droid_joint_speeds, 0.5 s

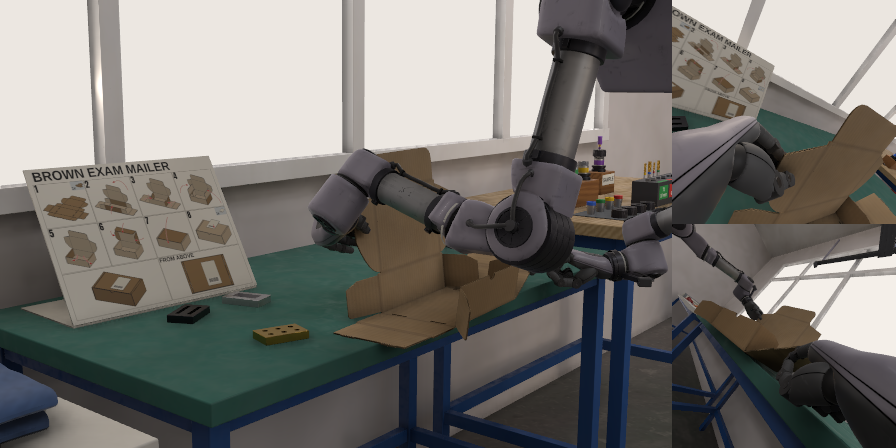R joints -21 32 81 138 -56 -121, 327 -260 793, 49 55 -67, 44 51 74, 0, tips 33 78 94, 27 111 121, 5 40 64, -11 38 58, -27 36 55. L joints -2 18 109 71 -57 21, 482 162 962, -1 -91 -42, -100 1 1, 0, tips 16 -41 123, 21 -53 125, 5 -52 125, -11 -51 121, -29 -50 109. Torso joints 529. Base. Camera -491 1353 1221, 65 -75 -16, -76 -65 0

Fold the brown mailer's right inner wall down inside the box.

[0.09, 0.12, 0.55, -0.64, 0.05, 0.82, 1.00, 0.000, 0.000, 0.000, 0.000, -0.002, 0.002, 0.000, 0.000, 0.000, 0.000, 0.000, 0.000, 0.000, 0.000, 0.000, 0.00, 0.01, 0.00, 0.01, 0.00, 0.00, 1.00, 0.000, 0.000, 0.000, 0.000, 0.000, 0.000, 0.000, 0.000, 0.000, 0.000, 0.000, 0.000, 0.000, 0.000, 0.000, 0.000, 0.000, 0.000, 0.000]
